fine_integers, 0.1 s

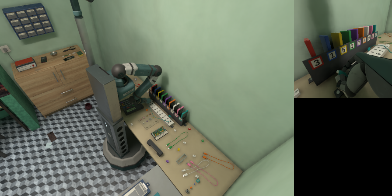R 343 -58 44, 67 33 -66, 44 -90 -1, 0, tips 17 35 106, 19 55 108, 7 45 63. Base. Camera -452 -838 1249, 48 49 -73, 73 -69 1
34325,-5803,4437,-26314,-6045,-11908,0,1661,3469,10568,1884,5459,10781,677,4452,6266,0,0,0

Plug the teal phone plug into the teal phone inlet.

34315,-5813,4426,-26287,-6053,-11902,0,1923,4755,9766,2273,3705,9651,678,4462,6269,3,0,1
